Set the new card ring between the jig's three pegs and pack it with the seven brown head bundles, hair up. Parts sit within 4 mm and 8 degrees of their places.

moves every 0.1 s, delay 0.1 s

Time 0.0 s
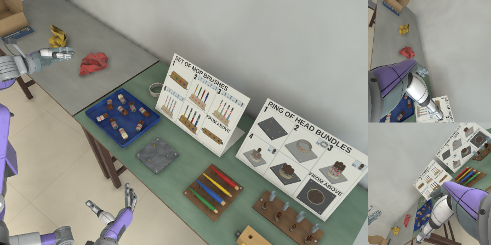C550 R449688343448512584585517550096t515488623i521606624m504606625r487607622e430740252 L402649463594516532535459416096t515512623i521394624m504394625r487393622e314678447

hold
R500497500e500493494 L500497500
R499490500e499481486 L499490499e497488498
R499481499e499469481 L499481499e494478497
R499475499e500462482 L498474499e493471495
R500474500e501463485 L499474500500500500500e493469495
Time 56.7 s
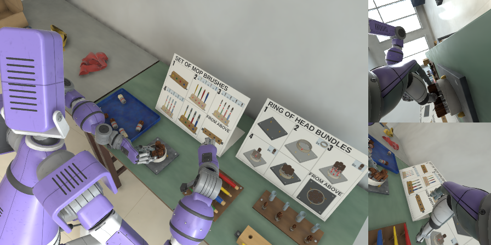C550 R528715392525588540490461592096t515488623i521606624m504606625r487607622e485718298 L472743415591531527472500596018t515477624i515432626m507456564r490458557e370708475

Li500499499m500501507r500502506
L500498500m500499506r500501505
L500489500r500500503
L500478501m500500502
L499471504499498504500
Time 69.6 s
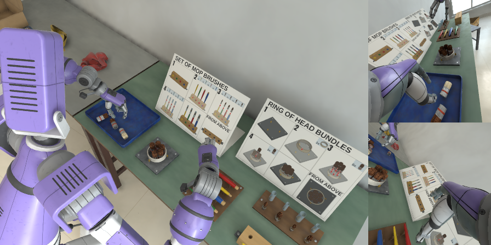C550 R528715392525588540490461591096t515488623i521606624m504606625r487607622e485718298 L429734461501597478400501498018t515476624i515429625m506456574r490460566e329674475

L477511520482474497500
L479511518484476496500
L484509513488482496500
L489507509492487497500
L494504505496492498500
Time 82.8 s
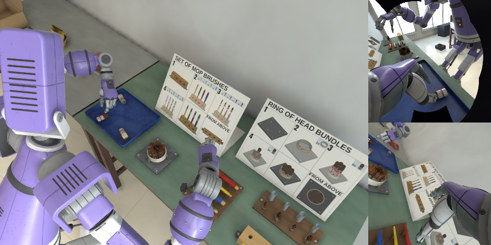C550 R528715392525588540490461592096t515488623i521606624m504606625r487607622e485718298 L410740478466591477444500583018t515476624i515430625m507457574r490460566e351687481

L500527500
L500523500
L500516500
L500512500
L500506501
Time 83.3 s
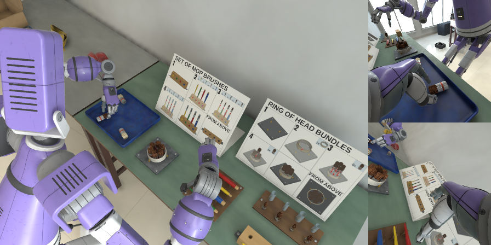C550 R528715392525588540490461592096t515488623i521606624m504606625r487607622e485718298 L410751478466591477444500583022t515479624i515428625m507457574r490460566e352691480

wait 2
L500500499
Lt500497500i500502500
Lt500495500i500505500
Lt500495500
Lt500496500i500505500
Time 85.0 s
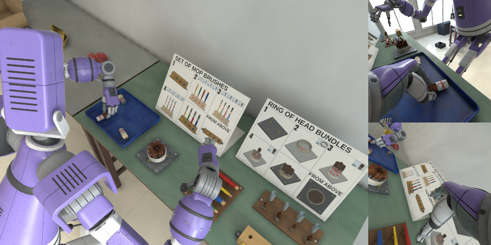C550 R528715392525588540490461592096t515488623i521606624m504606625r487607622e485718298 L410748478466591477444500583009t516471624i516437625m507456571r490460562e351689481

L512455489504504493500m500500497r500500497e493481502
L520458480507507487500
L526463472510509482500m500500497r500499497
L533473465512512477500
L538482461512513474500m500500497
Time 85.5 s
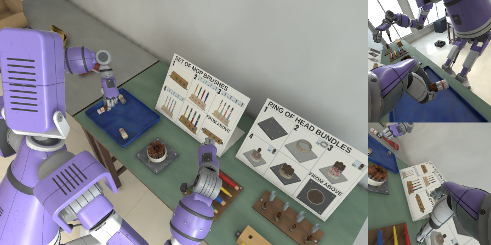C550 R528715392525588540490461592096t515488623i521606624m504606625r487607622e485718298 L419730471481598490452499588009t516471624i516437625m507456567r490459558e349683481

L539492460511514472500r500499499e503502500
L539499461510514471500e504505500
L539502461508514470500m500499499r500499499e506509500
L539504461507514469500e507514500
L540504462506514469500
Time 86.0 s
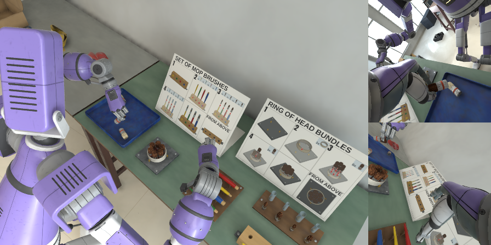C550 R528715392525588540490461592096t515488623i521606624m504606625r487607622e485718298 L442725449535593509477499597009t516471624i516437625m507456563r490458556e352686481

L540505462504514469500
L540506463502514468500
L539507464501514468500
L537508468500512471500e519533491
L532507473500510476500
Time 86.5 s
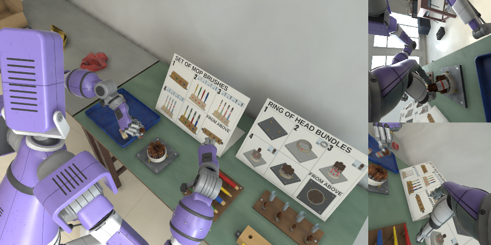C550 R528715392525588540490461592096t515488623i521606624m504606625r487607622e485718298 L464726430579561499501500600010t516471624i516437625m507455563r490458556e361700479

L524506480499508482500
L516504487499505488500
L508503494499502494500
hold
L500501500
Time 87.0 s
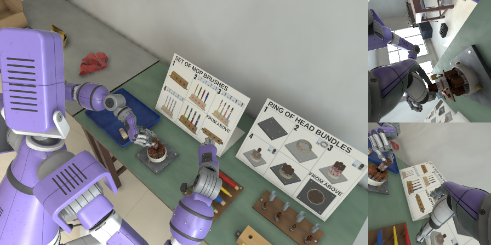C550 R528715392525588540490461592096t515488623i521606624m504606625r487607622e485718298 L474727422591541490511500599010t516471624i516437625m507455563r490458556e365708475

hold
hold
L500501502
L501503503501500501500
L501505502
L500505500
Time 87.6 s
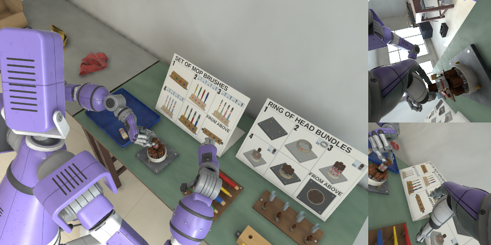C550 R528715392525588540490461592096t515488623i521606624m504606625r487607622e485718298 L474728422590542490511499599010t516471624i516437625m507455563r490458556e366709475

L500506500
L500506500
L500506500
L500506500
L500506500
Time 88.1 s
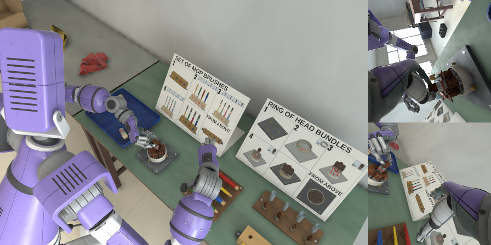C550 R528715392525588540490461592096t515488623i521606624m504606625r487607622e485718298 L474731422590542490511499599010t516471624i516437625m507455563r490458556e365711474

L500506500
L500506500
L500506500
L500506500
L500506500
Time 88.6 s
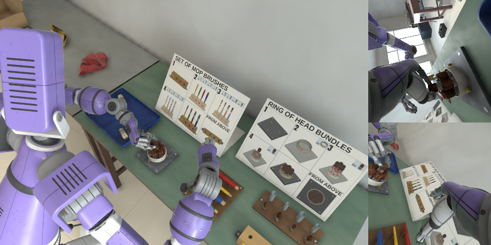C550 R528715392525588540490461592096t515488623i521606624m504606625r487607622e485718298 L474734422590542490511499599010t516471624i516437625m507455563r490458556e365712473

L500506500
L500506500
L500506500
L500506500e500500500
L500506500
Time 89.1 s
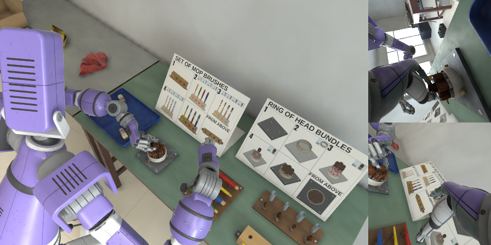C550 R528715392525588540490461592096t515488623i521606624m504606625r487607622e485718298 L474738422590542490511499599010t516471624i516437625m507455563r490458556e365714473

L500504500
hold
hold
Lt501492498i501509498
Lt500498500i500502500
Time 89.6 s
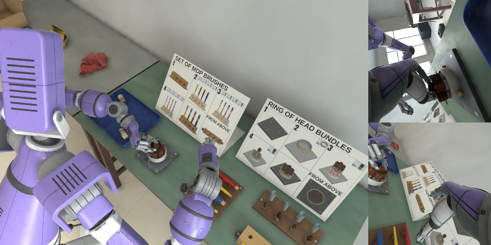C550 R528715392525588540490461592096t515488623i521606624m504606625r487607622e485718298 L474739422590542490511499599010t516471624i516437625m507455563r490458556e365714472

Lt500501500i500499500
Lt500502500i500499500
Lt500502500i500498500
Lt500502500i500498500
Lt500506500i500493500m500501503r500501502
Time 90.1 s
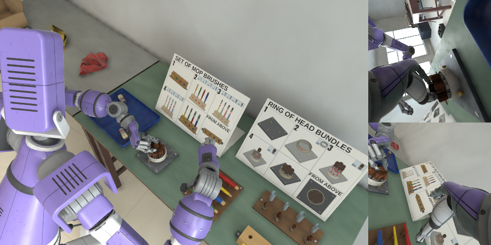C550 R528715392525588540490461592096t515488623i521606624m504606625r487607622e485718298 L474739422590542490511499599013t515473624i515434626m507455563r490458556e365714472

Lt500512500i500488500m500501506r500501505
Lt500516500i500484500r500501505
Lt500518500i500482500m499500506r500501506
Lt500519500i500482500m499500505r500501505
Lt500518500i500483499m500500504r500501504
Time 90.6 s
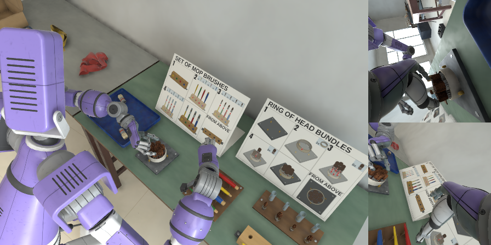C550 R528715392525588540490461592096t515488623i521606624m504606625r487607622e485718298 L474739422590542490511499599047t515496624i515410626m506456572r490460564e365714472

hold
Lm500500501
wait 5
L500499500
L500495500
L500482500
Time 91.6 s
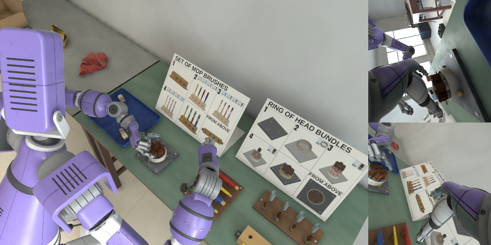C550 R528715392525588540490461592096t515488623i521606624m504606625r487607622e485718298 L474739422590542490511499599065t515508624i515400625m506456574r490460566e365714473

L497470501500500501500
L489462504501500506500
L477463507501500512500e492464516
L463469511502500519500e483458516
L454480513502500524500e479461512
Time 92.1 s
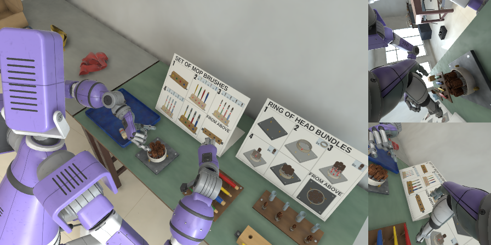C550 R528715392525588540490461592096t515488623i521606624m504606625r487607622e485718298 L467723424585552491511499599065t515508624i515399625m506456574r490460566e361699479

L450489514502500526500e479468507
L454495513502501525500e482476504
L465498510501501520500e488483502
L477499507501500513500
L489501503500500506500
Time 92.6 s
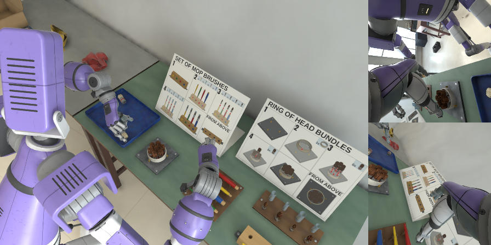C550 R528715392525588540490461592096t515488623i521606624m504606625r487607622e485718298 L444720431559581493511500599065t515508624i515399625m506456574r490460566e353687481

hold
hold
L501500500500500501500
hold
hold
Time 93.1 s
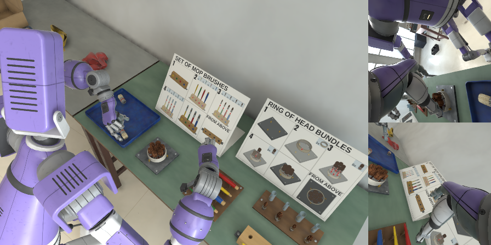C550 R528715392525588540490461592096t515488623i521606624m504606625r487607622e485718298 L443720431556582493511500599065t515508624i515399625m506456574r490460566e353687481

hold
hold
hold
hold
hold
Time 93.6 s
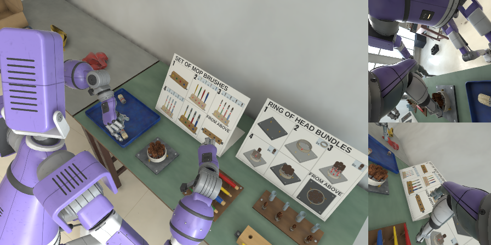C550 R528715392525588540490461592096t515488623i521606624m504606625r487607622e485718298 L443720431556583493511500599065t515508624i515399625m506456574r490460566e353687481

hold
hold
hold
hold
hold
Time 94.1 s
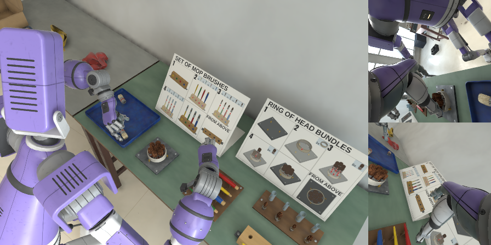C550 R528715392525588540490461592096t515488623i521606624m504606625r487607622e485718298 L443720431556583493511500599065t515508624i515399625m506456574r490460566e353687481

done
